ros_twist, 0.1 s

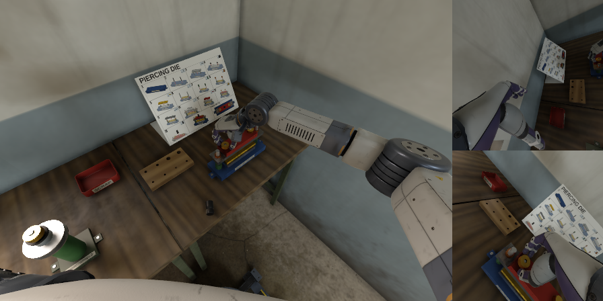R 584 86 992, 2 1 -100, 39 92 2, 32, tips 15 23 125, 23 70 126, 6 70 125, -10 40 63, -22 40 57. L 358 515 1380, 0 0 -100, -100 0 0, 96, tips 15 12 123, 21 -106 124, 4 -106 125, -13 -107 122, -28 -104 102. Base. Head 9 51. Camera 125 12 1519, 63 10 -77, 15 -99 0

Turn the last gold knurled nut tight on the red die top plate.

right_twist: {linear: {x: 0.004, y: 0.001, z: -0.006}, angular: {x: -0.01, y: -0.03, z: 0.90}}
right_gripper: {position: 0.032}
right_thumb: {thumb_x: 0.000, thumb_y: 0.000, thumb_z: 0.000}
right_index: {index_x: 0.000, index_y: 0.000, index_z: 0.000}
right_middle: {middle_x: 0.000, middle_y: 0.000, middle_z: 0.000}
right_ring: {ring_x: 0.000, ring_y: -0.001, ring_z: 0.011}
right_little: {little_x: 0.000, little_y: 0.000, little_z: 0.000}
left_twist: {linear: {x: 0.000, y: 0.000, z: 0.000}, angular: {x: 0.00, y: 0.00, z: 0.00}}
left_gripper: {position: 0.096}
left_thumb: {thumb_x: 0.000, thumb_y: 0.000, thumb_z: 0.000}
left_index: {index_x: 0.000, index_y: 0.000, index_z: 0.000}
left_middle: {middle_x: 0.000, middle_y: 0.000, middle_z: 0.000}
left_ring: {ring_x: 0.000, ring_y: 0.000, ring_z: 0.000}
left_little: {little_x: 0.000, little_y: 0.000, little_z: 0.000}
cmd_vel: {linear: {x: 0.000, y: 0.000}, angular: {z: 0.00}}
head: {pan: 0.00, tilt: 0.00}
